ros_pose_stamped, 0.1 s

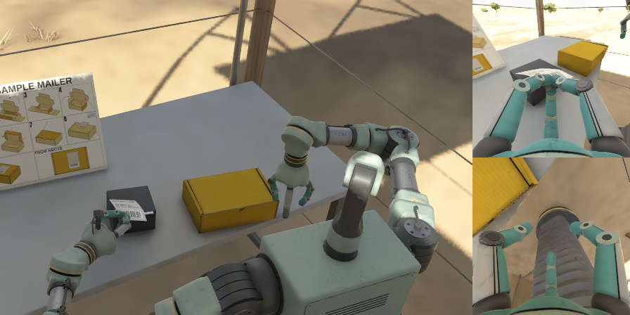R 425 -145 136, -4 -3 -100, -91 -42 5, 67, tips 0 -42 146, 36 21 147, -36 21 147. L 517 295 118, 64 -76 -10, -63 -60 50, 0, tips 0 7 146, 6 -2 146, -7 -4 147. Base. Camera -630 634 1291, 69 -39 -62, -40 -91 12
right_pose: {position: {x: 0.4247, y: -0.1449, z: 0.1364}, orientation: {x: 0.843, y: -0.537, z: -0.011, w: 0.024}}
right_gripper: {position: 0.0673}
right_thumb: {thumb_x: 0.0000, thumb_y: -0.0417, thumb_z: 0.1464}
right_index: {index_x: 0.0362, index_y: 0.0208, index_z: 0.1465}
right_middle: {middle_x: -0.0358, middle_y: 0.0208, middle_z: 0.1466}
left_pose: {position: {x: 0.5174, y: 0.2952, z: 0.1182}, orientation: {x: 0.731, y: -0.129, z: 0.513, w: 0.431}}
left_gripper: {position: 0.0000}
left_thumb: {thumb_x: 0.0000, thumb_y: 0.0073, thumb_z: 0.1455}
left_index: {index_x: 0.0058, index_y: -0.0022, index_z: 0.1455}
left_middle: {middle_x: -0.0066, middle_y: -0.0044, middle_z: 0.1469}
base: {forward: 0.0000, left: 0.0000, turn_left: 0.000}

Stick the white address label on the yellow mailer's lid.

right_pose: {position: {x: 0.4252, y: -0.1452, z: 0.1359}, orientation: {x: 0.843, y: -0.537, z: -0.011, w: 0.023}}
right_gripper: {position: 0.0676}
right_thumb: {thumb_x: 0.0000, thumb_y: -0.0408, thumb_z: 0.1464}
right_index: {index_x: 0.0365, index_y: 0.0211, index_z: 0.1466}
right_middle: {middle_x: -0.0362, middle_y: 0.0213, middle_z: 0.1467}
left_pose: {position: {x: 0.5010, y: 0.3063, z: 0.1635}, orientation: {x: 0.731, y: -0.130, z: 0.512, w: 0.431}}
left_thumb: {thumb_x: 0.0000, thumb_y: -0.0010, thumb_z: 0.1412}
left_index: {index_x: -0.0064, index_y: 0.0039, index_z: 0.1383}
left_middle: {middle_x: 0.0066, middle_y: 0.0046, middle_z: 0.1385}
base: {forward: 0.0002, left: -0.0001, turn_left: 0.000}
